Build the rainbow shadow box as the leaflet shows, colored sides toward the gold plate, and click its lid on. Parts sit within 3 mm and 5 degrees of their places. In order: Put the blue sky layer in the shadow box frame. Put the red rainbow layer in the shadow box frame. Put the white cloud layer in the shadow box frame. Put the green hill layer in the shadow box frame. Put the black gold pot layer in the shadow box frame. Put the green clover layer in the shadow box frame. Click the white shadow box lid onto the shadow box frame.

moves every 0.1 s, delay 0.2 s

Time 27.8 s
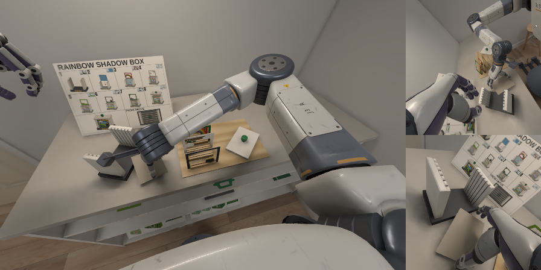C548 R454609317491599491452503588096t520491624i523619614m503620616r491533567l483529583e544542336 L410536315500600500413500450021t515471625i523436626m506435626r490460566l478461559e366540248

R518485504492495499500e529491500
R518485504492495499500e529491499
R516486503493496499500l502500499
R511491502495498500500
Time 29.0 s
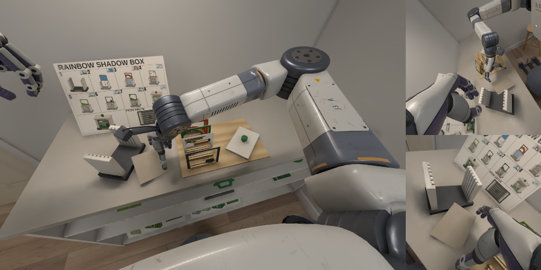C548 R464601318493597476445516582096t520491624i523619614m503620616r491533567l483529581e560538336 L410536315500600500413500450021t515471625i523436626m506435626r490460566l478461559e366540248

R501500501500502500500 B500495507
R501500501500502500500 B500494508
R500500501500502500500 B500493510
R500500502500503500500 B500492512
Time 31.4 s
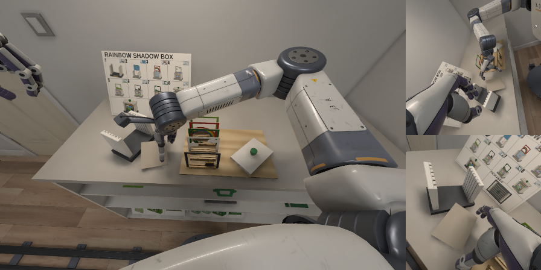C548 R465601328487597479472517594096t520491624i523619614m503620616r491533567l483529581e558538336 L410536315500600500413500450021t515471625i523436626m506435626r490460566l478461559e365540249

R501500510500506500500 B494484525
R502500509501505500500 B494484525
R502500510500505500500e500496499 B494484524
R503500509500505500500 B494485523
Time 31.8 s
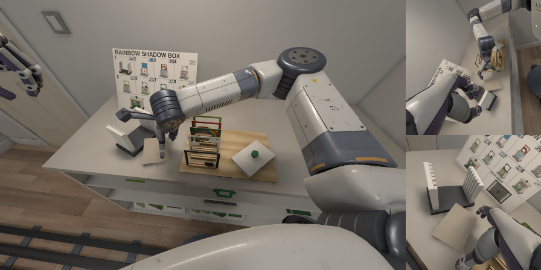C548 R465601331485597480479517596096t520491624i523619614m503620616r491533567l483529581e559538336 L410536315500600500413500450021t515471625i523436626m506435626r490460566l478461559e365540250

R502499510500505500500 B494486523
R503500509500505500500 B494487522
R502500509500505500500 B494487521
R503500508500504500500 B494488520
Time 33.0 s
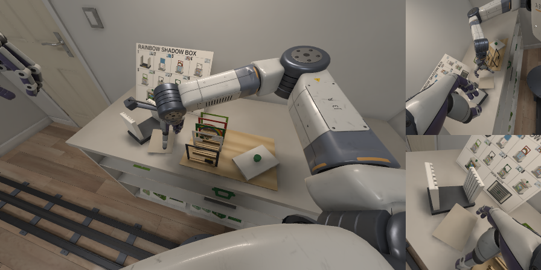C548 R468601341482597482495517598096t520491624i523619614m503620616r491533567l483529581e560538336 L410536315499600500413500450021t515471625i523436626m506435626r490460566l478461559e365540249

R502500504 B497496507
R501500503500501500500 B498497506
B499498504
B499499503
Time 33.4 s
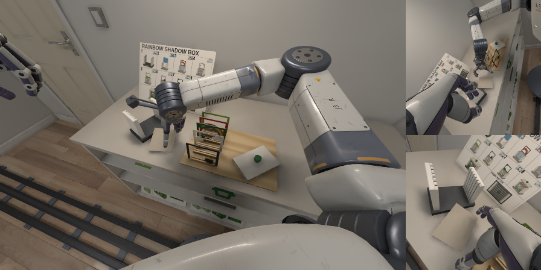C548 R469601342482597483497517599096t520491624i523619614m503620616r491533567l483529581e561538336 L410536315500600500413500450021t515471625i523436626m506435626r490460566l478461559e365540248

R500500501
hold
hold
hold
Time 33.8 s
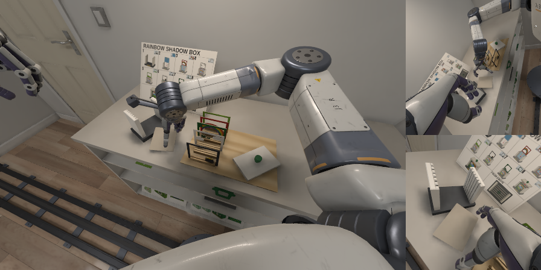C548 R469601343482597483498517599096t520491624i523619614m503620616r491533567l483529581e561538336 L410536315500600500413500450021t515471625i523436626m506435626r490460566l478461559e366540248

R499505501 L503505503498492503500t500499500i500501500m500501500
R498511501 L506510506495482506500
R498517501 L511515510492472509500
R498519502500501500500 L513519512489466510500
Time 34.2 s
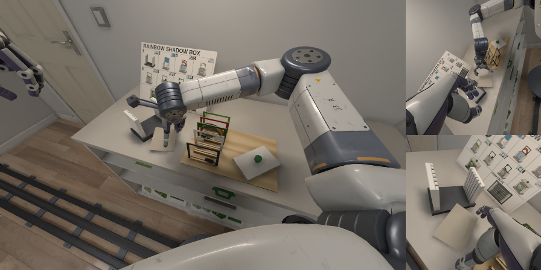C548 R469601343482597483498517599096t520491624i523619614m503620616r491533567l483529581e561538336 L411537315497600499416497445020t515471625i523436626m506435626r490460566l478461559e366540248

R498517502 L514521514487462510500
R498514501 L512522514485461509500
R498510501 L511522515484461507500e513486524
R499508500 L511522515484461505500e514487524
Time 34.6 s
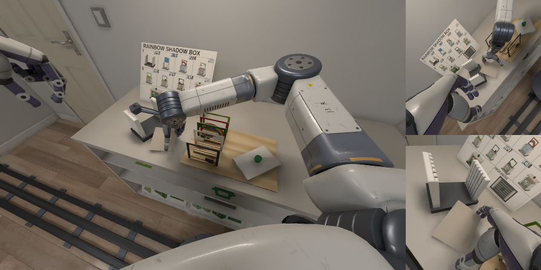C548 R468608343482597483499517599096t520491624i523619614m503620616r491533567l483529581e559542337 L415544319490598480449478417019t515470625i523436626m506436626r490460566l478461559e367537252

R500507500 L511522514484462503500e514489523
R500506500 L510522514483461501500e514487520
R500506500 L509523513483461498500e513488517
R500505500 L508522513484461496500e512486513
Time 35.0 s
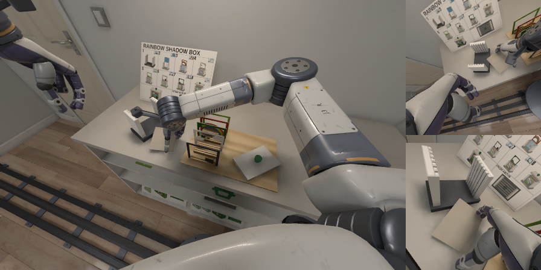C548 R468611343482597483499517599096t520491624i523619614m503620616r491533567l483529581e558544337 L419552323500590457496457410019t515470625i523436626m506436626r490460566l478461559e372532261

R500505500 L508523512484461494500e509494511
R500503500 L508522512485461493500
L508524511486461490500
L508524510488462489500
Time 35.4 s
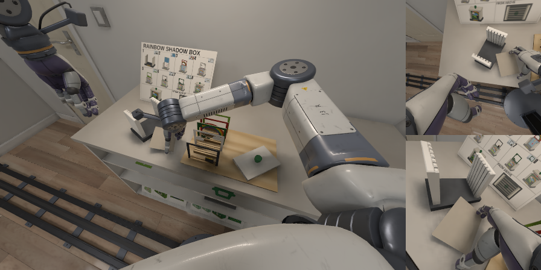C548 R468613344482597483499517599096t520491624i523619614m503620616r491533567l483529581e558545337 L424560328531578446535438430019t515470625i523436626m506436626r490460566l478461559e377528266

L507524509489462487500
L508525509491461486500e489517490
L508528509493461485500
L510532508494462484500
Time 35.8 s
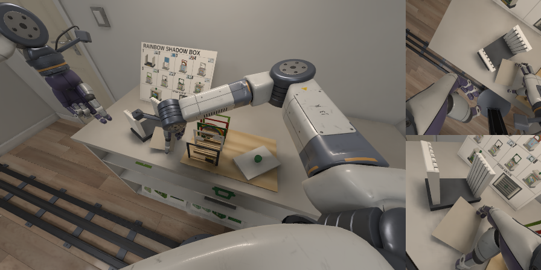C548 R468613344482597484499516599096t520491624i523619614m503620616r491533567l483529581e558545337 L429568332566562459551422464019t515470625i523436626m506436626r490460566l478461559e376533268

L511538507496466485500
L512544508498470487500
L512546508500480491500
L510544507500489495500
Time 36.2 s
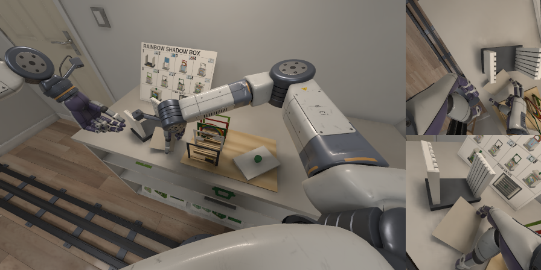C548 R468613344482597484499516599096t520491624i523619614m503620616r491533567l483529581e558545337 L433581336589545493545411494019t515470625i523436626m506436626r490460566l478461559e371542262

L508542506
L508541505
L507538505
L506532504
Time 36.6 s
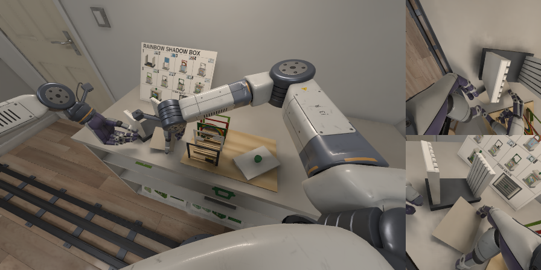C548 R468613344482597484499516599096t520491624i523619614m503620616r491533567l483529581e558545337 L437597339592539505539408500019t515470625i523436626m506436626r490460566l478461559e369550260

L503521503
hold
hold
hold
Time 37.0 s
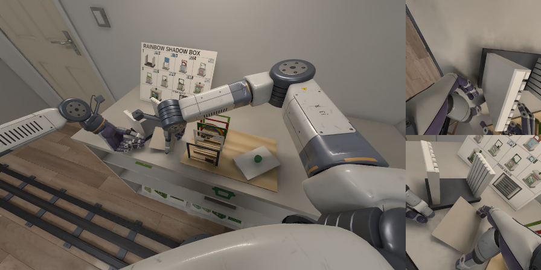C548 R468613344482597484499516599096t520491624i523619614m503620616r491533567l483529581e558545337 L439608341592539505539408500019t515470625i523436626m506436626r490460566l478461559e371555263

L510502499503499501500t500498500i500502500m500502500
L519504499505498502500t500495499i500503499m500503499
L523506499t500496500i500503500m500504500
L518506501t500496499i500502499m500502499
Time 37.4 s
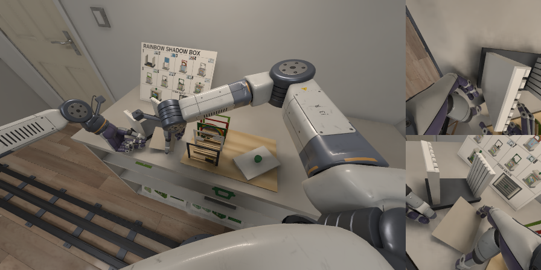C548 R468613344482597484499516599096t520491624i523619614m503620616r491533567l483529581e558545337 L441608341592540507540408498017t515469625i523437626m506437626r490460566l478461559e371555263

L512506501t500501500i500499500m500499500
L508505501t500501500i500501500m500500501
Lt500501500m500499501
Le501498502
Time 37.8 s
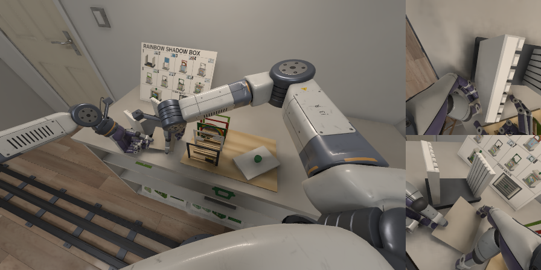C548 R468613344482597484499516599096t520491624i523619614m503620616r491533567l483529581e558545337 L447610341591541509541409496011t515466624i523439625m506441624r490460566l478461559e372556265

hold
Lm501497501
Lm501496501
Lt501491498i498505498m499500500
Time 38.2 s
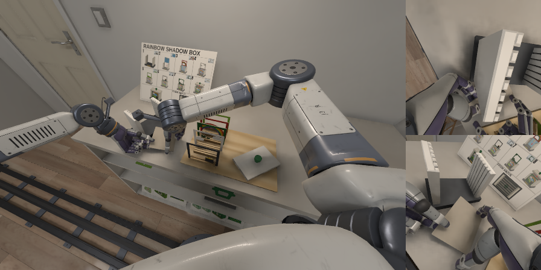C548 R468613344482597484499516599096t520491624i523619614m503620615r491533567l483529581e558545337 L448610341591541509542409496010t515466624i523440625m506442625r490460566l478461559e372555266

hold
Lt501491497i498505498
Lt501491497i499505498
Lt501491497
hold
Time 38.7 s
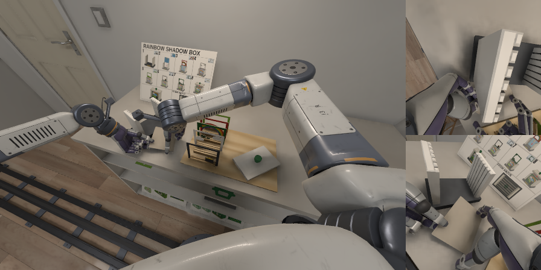C548 R468613344482597484499516599096t520491624i523619614m503620615r491533567l483529581e558545337 L448610341591541509542409496000t516459622i521444624m505444624r490460566l478461559e372555266

Li500505498
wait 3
R500492500t496487494i498504498m501504498r498515536l493532526
R501481500t498474484i498510493m501509494r496556551l488575520
R504464501t497475484m501511492r493593534l488592497e508479497
R508452501t497485488m500507494r499580508l491565481e511472495
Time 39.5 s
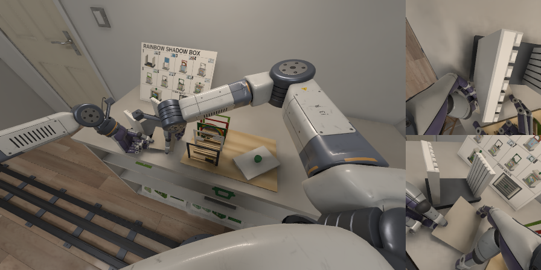C548 R468613343482597484499517599096t520489623i523620614m503620615r491532573l481532588e558545337 L448610341591541509542409496000t516457622i522444624m505444625r490460566l478461559e372555266

R510440501l499526482e515467493
R512435500t499498498i500501500r502515493l501507492e515466491
R515432500500500499500t500499499r500509495l502504495e517466489
R520433501500499499500r500506496e520470488 L501501499500500501500
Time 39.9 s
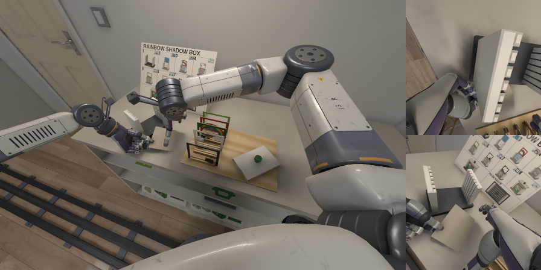C548 R470596344482597484499517599096t515464607i521629607m504630608r487622609l468621589e562536335 L448610341591541509542409496000t516457622i522444624m505444625r490460566l478461559e372555266

R531439505501498498500e530475486 L505493499500500509500
R543448509501497498500e540482484 L509482499499500519500
R555461511502496498500e550491482 L514474500500500525500
R563471512503496497500 L516473500500500527500
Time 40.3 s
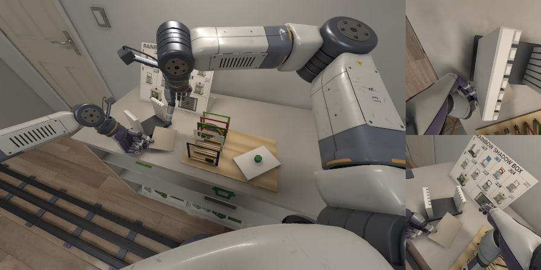C548 R478570344483597484498516599096t515463606i521630607m504630608r487630605l469625584e571524331 L449610341589545509545411496000t516457622i522444624m505442625r490460566l478461559e373554266

R566477513503495497500 L517475501500500528500
R565479514503495497500 L517477501500499528500
R566479515503495497500 L520479501500500528500
R566479514503495496500e547510471 L521480500500501528500
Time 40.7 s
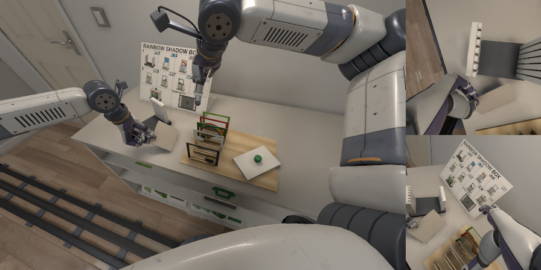C548 R500558349487598487493512599096t515463606i521630607m504630608r488631604l469625584e590523324 L453601341569571509572431496000t516456622i522444624m505442625r490460566l478461559e381540277

R567479514503495496500e543510469 L517478501501506525500
R566478514504496497500e539512469 L511475502502512523500
R566479513504496497500e534515471 L507468503504518524500
R564478513504495497500e529514473 L508462503506523527500
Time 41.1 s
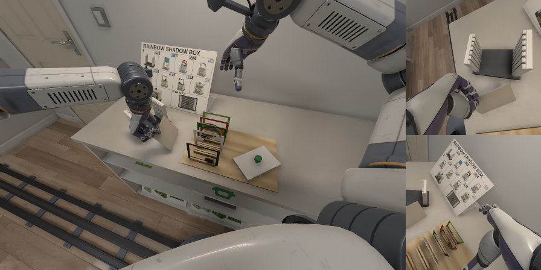C548 R525550354492599490487509599096t515463606i521630607m504630608r488631604l469625584e609527312 L459594341540591508592460494000t516456622i522444624m505442625r490460566l478461559e397527288

R565479513503495497500e525512474 L507456503508524526500
R567479514504495497500 L505453502508524522500
R566479514504495497500 L499448502506521513500e503469481
R562479513504495497500 L493447503503519506500e490475476
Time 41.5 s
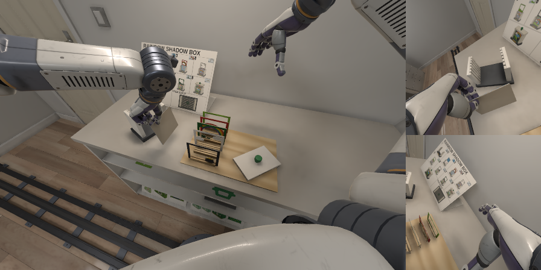C548 R551541359495600494481505598096t515463606i521630607m504630608r488631604l469625584e621532302 L461581342511599509594493467000t516456622i522444624m505442625r490460566l478461559e409514290

R551483510503496497500 L482453510502517500500e476486474
R538488508 L471463518503517498500e467498475
R521493505 L461479526504516497500e462509478
R507497503501500499500 L458494529504514497500e463517482
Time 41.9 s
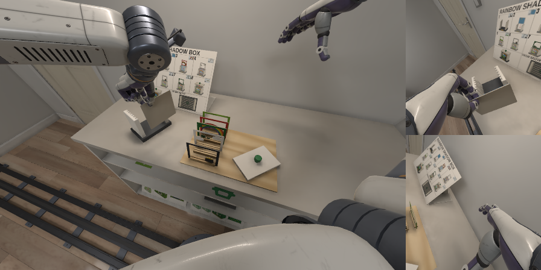C548 R576533364499600499475500597096t515463606i521630607m504630608r488631604l469625584e627537294 L457560345502599514581506441000t516456622i522444624m505442625r490460566l478461559e403505280

L463508525504510497500e470520488
L473514519503507498500
L486512510
hold
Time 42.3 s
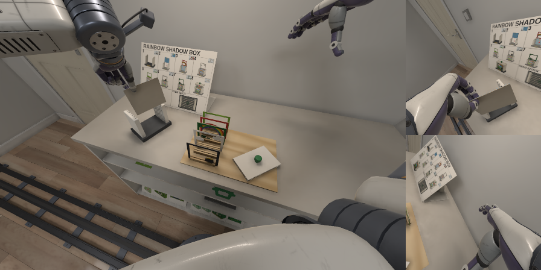C548 R580532365500600500474500597096t515463606i521630607m504630608r488631604l469625584e628537294 L444557354508598517571506429000t516456622i522444624m505441625r490460566l478461559e394510275

hold
hold
hold
R500500500 L501499499502494501500
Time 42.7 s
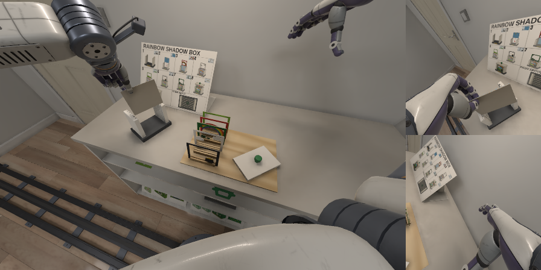C548 R580532365500600500474500597096t515463606i521630607m504630608r488631604l469625584e627537294 L441560356509598518568507427000t516456622i522444624m505441625r490460566l478461559e391513274

L502498499503488502500
L503498498503485503500
L503498499502485503500
L501499499502490503500
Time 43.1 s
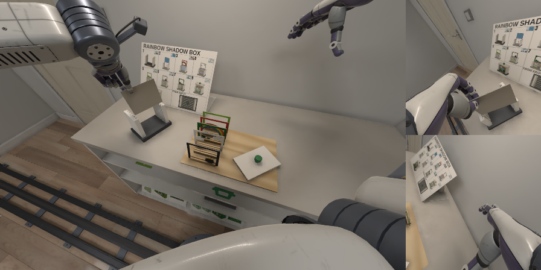C548 R580532365500600500474500597096t515463606i521630607m504630608r488631604l469625584e627537294 L441560356506598521575510434000t516456622i522444624m505441625r490460566l478461559e394511276

hold
hold
hold
hold
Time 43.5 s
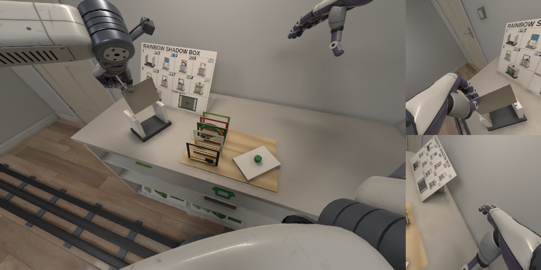C548 R580532365500600500474500597096t515463606i521630607m504630608r488631604l469625584e627537294 L441559356501597524581513444000t516456622i522444624m505441625r490460566l478461559e397510278

L501503500
L500506500
L500507500
L499506500
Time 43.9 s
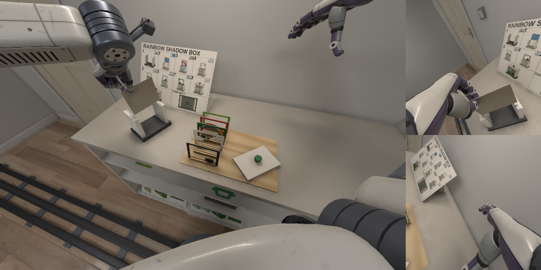C548 R580532365500600500474500597096t515463606i521630607m504630608r488631604l469625584e627537294 L441560356501597524581513443000t516456622i522444624m505441625r490460566l478461559e397510278

L500507500
L500508499e501500500
L499508498
L498506498
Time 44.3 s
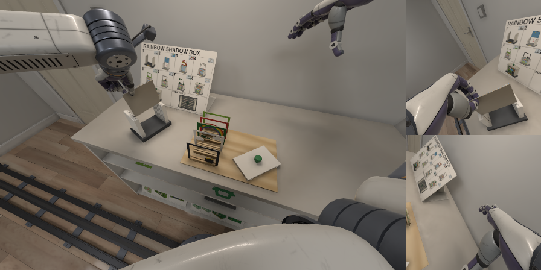C548 R580532365500600500474500597096t515463606i521630607m504630608r488631604l469625584e627537294 L441563356501597524581513443000t516456622i522444624m505441625r490460566l478461559e397511278

L499505500498500501500
L502505502497500503500
L503504502
hold
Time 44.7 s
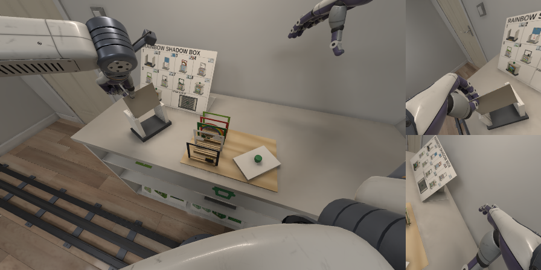C548 R580532365500600500474500597096t515463606i521630607m504630608r488631604l469625584e627537294 L441565356499598522581513443000t516456622i522444624m505441625r490460566l478461559e397511279

hold
hold
L502506503497500502500
L504513505495499503500
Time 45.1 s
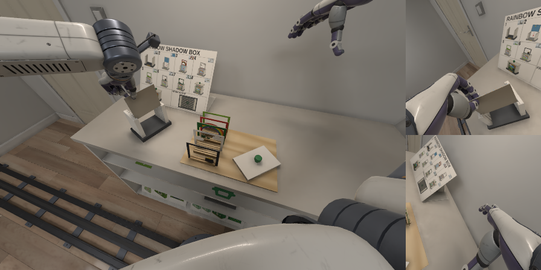C548 R580532365500600500474500597096t515463606i521630607m504630608r488631604l469625584e627537294 L441565356498598521581514443000t516456622i522444624m505441625r490460566l478461559e398511280

L504525505
L501533503
L499542500e500516510
L499544499e501517511
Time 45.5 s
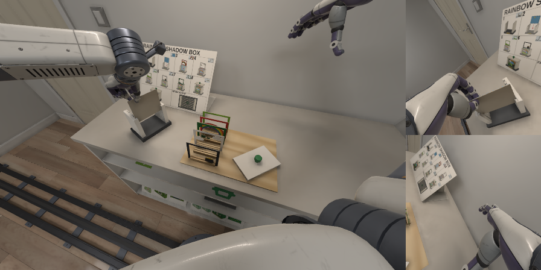C548 R580532365500600500474500597096t515463606i521630607m504630608r488631604l469625584e627537294 L442573357495599517581514443000t516456622i522444624m505441625r490460566l478461559e400514284

L500536500e501514509
L501522500
L500509500
hold
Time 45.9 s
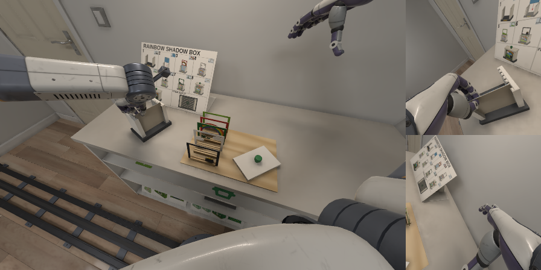C548 R580532365500600500474500597096t515463606i521630607m504630608r488631604l469625584e627537294 L442586357495598517581514443000t516456622i522444624m505441625r490460566l478461559e401519287

L500500500
hold
hold
Lt501497499i500502499
L500499500t501500500i500501500m500501500
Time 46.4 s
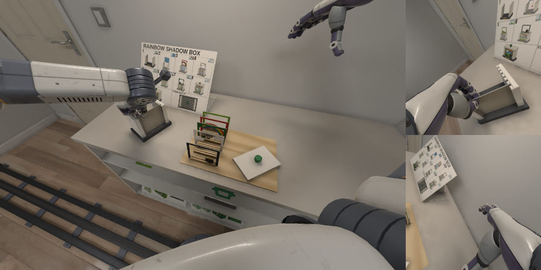C548 R580532365500600500474500597096t515463606i521630607m504630608r488631604l469625584e627537294 L442588357495598517581514443000t516456622i522444624m505441625r490460566l478461559e401520287

L500497500t500502500i500498500m500498500
L500495500t500504500i500496500m500495500
L500492500t500504500i500495500m500494500
L500489500t500506500m500496500
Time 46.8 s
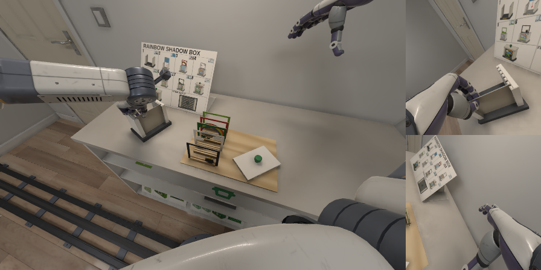C548 R580532365500600500474500597096t515463606i521630607m504630608r488631604l469625584e627537294 L442587357495598517581514443003t516459622i522442624m505440625r490460566l478461559e401520287

L500481500t499507501i501498501
L503474500499501500500t499508502i501498501m501499500
L517470500498506500500t499506502i501498501
L534474500496512499500t500505502i501498501e516485502
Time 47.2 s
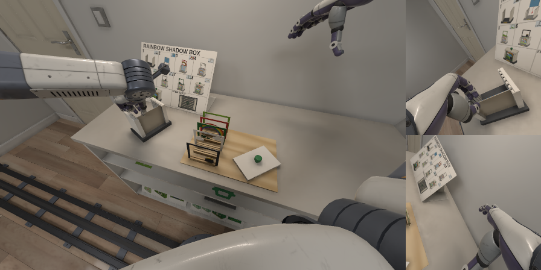C548 R580532365500600500474500597096t515463606i521630607m504630608r488631604l469625584e627537294 L442582357495598517581514443013t516465622i522438624m505436625r490460566l478461559e401518286

L551483501494517499500t500503501
L560493502492520499500i501499500
L563501502491521499500
L560503502492520499500e532502517
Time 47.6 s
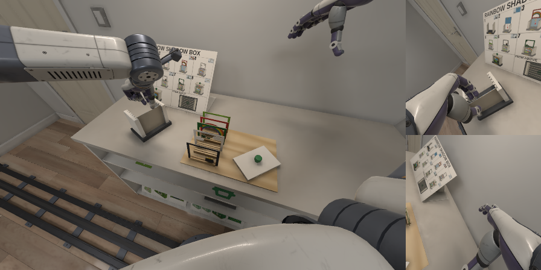C548 R580532365500600500474500597096t515463606i521630607m504630608r488631604l469625584e627537294 L456573357498599511571509430020t515471625i524436626m506435625r490460566l478461559e405513287

L550502501494517500500
L537500500496512500500
L520500499498507500500
hold
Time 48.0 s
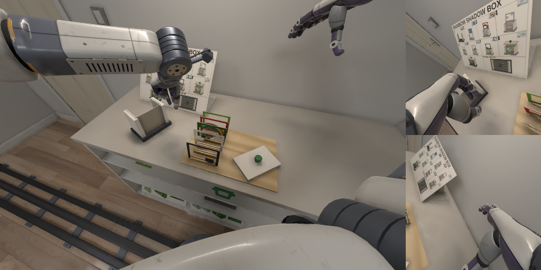C548 R580532365500600500474500597096t515463606i521630607m504630608r488631604l469625584e627536294 L477574357500600502552502414021t515471625i524436625m506435625r490460566l478461559e417514293

hold
hold
hold
B501501498
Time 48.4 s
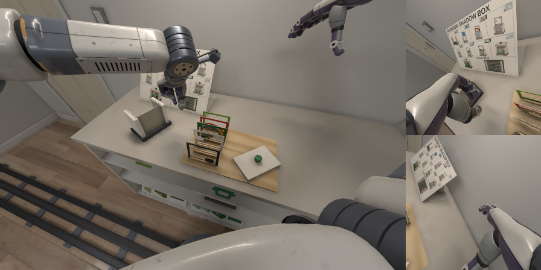C548 R580532365500600500474500597096t515463606i521630607m504630608r488631604l469625584e627536294 L481574357500600501548500412021t515471625i524436625m506435625r490460566l478461559e420514294

B504505490
L500500501 B507511479
B511518467
B515524457
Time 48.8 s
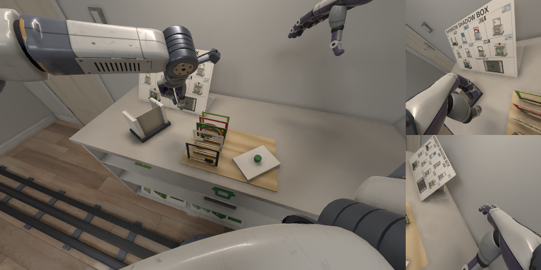C548 R580532365500600500474500597096t515463606i521630607m504630608r488631604l469625584e627537295 L481574357500600501548501412021t515471625i524436625m506435625r490460566l478461559e420514294

R499500500 B518530446
B520536438
B521542430
B520547426
